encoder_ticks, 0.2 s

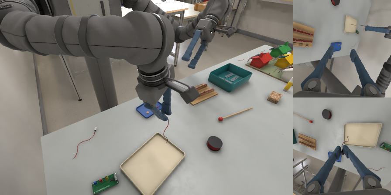R joints 90 10 -86 51 -111 101 -11, 669 -8 990, -3 27 -96, 35 -90 -26, 5. L joints 31 43 -5 107 -131 119 3, 518 248 1024, 19 -69 -69, 6 -70 71, 60. Camera 897 -220 1327, -63 41 -66, 55 83 -1
3068,2159,1069,2631,787,3191,1927,5,2406,2535,1990,3267,561,3405,2077,60

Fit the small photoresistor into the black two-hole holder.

3070,2151,1019,2596,768,3187,1789,0,2406,2534,1989,3266,561,3405,2077,60
